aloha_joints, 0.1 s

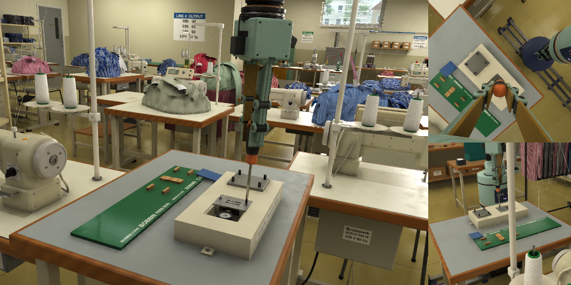R joints 22 19 122 0 39 119, 568 -221 227, 0 0 -100, -63 77 0, 32. Torso joints 153. Base. Camera 377 505 417, 35 -90 -28, -93 -38 5
[0.389, 0.325, 2.134, -0.004, 0.683, 2.069, 0.18, 0.153, 0.000, 0.000, 0.000]

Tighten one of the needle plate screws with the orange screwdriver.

[0.389, 0.322, 2.131, -0.004, 0.689, 1.834, 0.00, 0.153, 0.000, 0.000, 0.000]
